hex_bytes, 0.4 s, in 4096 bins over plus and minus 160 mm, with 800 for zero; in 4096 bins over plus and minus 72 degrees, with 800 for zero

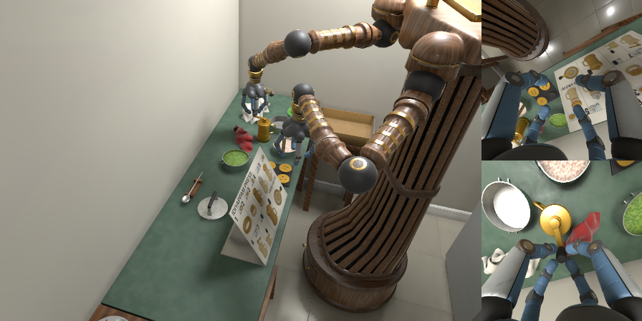R 83 1067 1693, 0 100 0, -99 0 -14, 30, tips 0 -25 179, 25 0 178, 0 25 179, -25 0 179. L 234 935 1152, 0 100 0, -2 0 -100, 80, tips 0 50 179, 50 0 179, 0 -49 179, -49 0 179. Base. Camera 1246, 1 65 76, 100 -1 0

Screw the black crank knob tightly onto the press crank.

7FE7FD8047F87F9387D8180080080080080080080080080080080080080080080080080080097D800800800800800800800800800800800800800800800
